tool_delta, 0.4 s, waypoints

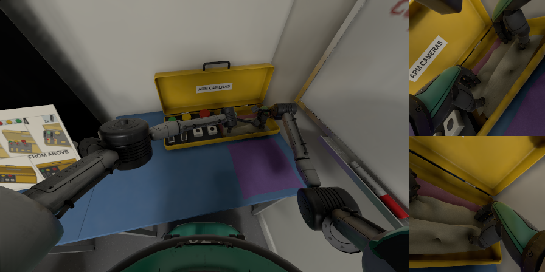R 298 530 511, 0 100 5, 11 -5 99, 43, tips 15 18 124, 21 75 125, 4 76 125, -13 76 121, -28 79 110. L 131 529 475, 2 99 10, -23 10 -97, 38, tips 15 -21 124, 21 -73 126, 4 -74 125, -12 -74 122, -27 -76 109. Base. Head 0 46. Camera 1313, 0 79 62, 100 0 0

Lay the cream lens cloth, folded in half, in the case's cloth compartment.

R500503502501500500516t500489500i500506500m500509500r500506500l500505500 L501496501499500499514t500511500i500494500m500495500r500495500l500494500
